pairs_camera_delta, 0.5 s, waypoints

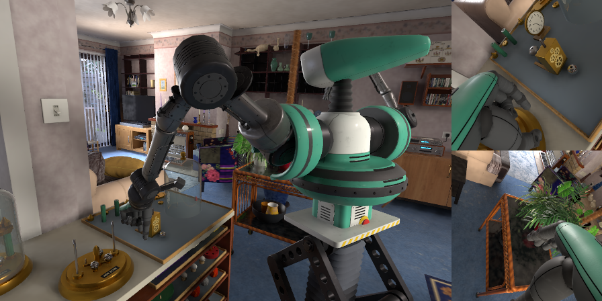R 534 -256 1213, -3 97 23, -47 -21 85, 96, tips 15 -12 123, 21 106 124, 4 106 125, -13 107 122, -28 104 102. L -252 245 752, -3 97 25, 57 22 -79, 18, tips 15 -24 124, 15 -71 125, 7 -44 74, -10 -40 66, -21 -39 60. Base. Camera 1332, 4 -97 -22

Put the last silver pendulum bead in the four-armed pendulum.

R: position x=+0 y=+0 z=+0 thumb thumb_x=+0 thumb_y=+0 thumb_z=+0 | L: position x=+19 y=+9 z=+55 rotation rx=-5.1 ry=+29.2 rz=+17.2 grip=-1 thumb thumb_x=+0 thumb_y=+0 thumb_z=+0 index index_x=+0 index_y=+1 index_z=+0 middle middle_x=-1 middle_y=+0 middle_z=+0 ring ring_x=+0 ring_y=+0 ring_z=+0 little little_x=+0 little_y=+0 little_z=+0 | base forward=+0 left=+0 turn_left=+0.0
